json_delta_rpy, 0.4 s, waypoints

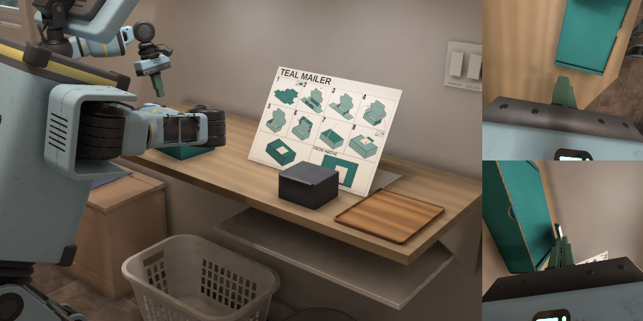R 535 129 119, 97 17 -17, 17 3 98, 0. L 618 324 145, 9 -21 -97, -100 0 -9, 0. Base. Camera -548 -1352 738, 62 68 -38, 73 -68 -2

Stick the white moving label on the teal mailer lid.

{"right": {"position": {"x": 1.5, "y": 46.4, "z": -3.4}, "rotation": {"roll": 0.5, "pitch": 0.4, "yaw": -0.7}}, "left": {"position": {"x": 0.7, "y": -0.9, "z": 0.6}, "rotation": {"roll": -0.1, "pitch": 0.2, "yaw": -0.3}}}
